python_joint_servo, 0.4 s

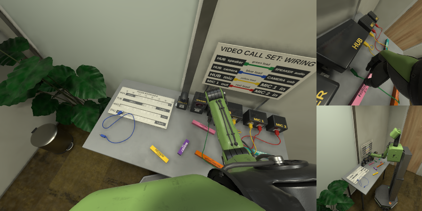R joints 11 23 85 -113 111, 409 -375 56, 1 21 -98, -50 -84 -19, 24, tips 15 27 125, 24 66 125, 6 66 125, -10 41 66. Torso joints 848. Base. Head -9 57. Camera 121 -11 761, 53 -8 -84, -15 -99 0
arm.servo_j([0.200, 0.394, 1.486, -1.970, 1.930])
arm.gripper.move(0.024)
arm.move_thumb(0.015, 0.027, 0.125)
arm.move_index(0.024, 0.066, 0.125)
arm.move_middle(0.006, 0.066, 0.125)
arm.move_ring(-0.010, 0.041, 0.066)
torso.move(0.848)
base.move(0.000, 0.000, 0.000)
head.move(-0.150, 1.000)

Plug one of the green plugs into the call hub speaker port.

arm.servo_j([0.314, 0.373, 1.279, -1.968, 1.958])
arm.move_middle(0.006, 0.067, 0.126)
arm.move_ring(-0.010, 0.041, 0.065)
head.move(-0.148, 1.000)
